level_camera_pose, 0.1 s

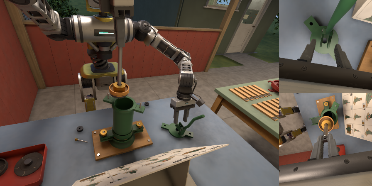R -44 120 416, 8 100 3, 37 0 -93, 12. L 258 488 475, 9 97 -24, -93 0 -36, 46. Base. Camera 570, 6 58 81, 99 -11 0
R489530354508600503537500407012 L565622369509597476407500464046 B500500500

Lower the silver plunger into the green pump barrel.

R494535351508600503536500407000
